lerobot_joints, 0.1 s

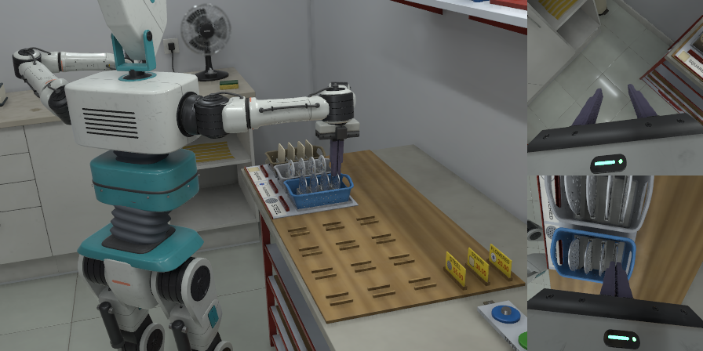R joints 91 63 -99 85 -85 82 -17, 481 -402 922, -3 5 -100, 62 -78 -6, 3. L joints 125 64 -121 120 -97 69 56, 489 290 1040, 42 0 -91, 0 -100 0, 60. Torso joints 400. Base. Camera -1221 -1027 1665, 82 43 -38, 44 -90 -7
{"right_j1.pos": 90.9, "right_j2.pos": 63.1, "right_j3.pos": -99.3, "right_j4.pos": 85.4, "right_j5.pos": -85.5, "right_j6.pos": 82.3, "right_j7.pos": -16.7, "right_grip.pos": 2, "left_j1.pos": 124.9, "left_j2.pos": 64.1, "left_j3.pos": -120.8, "left_j4.pos": 120.4, "left_j5.pos": -97.4, "left_j6.pos": 69.0, "left_j7.pos": 56.5, "left_grip.pos": 47, "t1.pos": 400.3, "forward.pos": 0.0, "left.pos": 0.0, "turn_left.pos": 0.0}

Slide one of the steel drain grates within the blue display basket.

{"right_j1.pos": 90.5, "right_j2.pos": 62.1, "right_j3.pos": -99.1, "right_j4.pos": 82.8, "right_j5.pos": -83.9, "right_j6.pos": 82.9, "right_j7.pos": -18.1, "right_grip.pos": 11, "left_j1.pos": 124.9, "left_j2.pos": 64.2, "left_j3.pos": -120.8, "left_j4.pos": 120.4, "left_j5.pos": -97.4, "left_j6.pos": 69.0, "left_j7.pos": 56.5, "left_grip.pos": 47, "t1.pos": 400.3, "forward.pos": 0.0, "left.pos": 0.0, "turn_left.pos": 0.0}
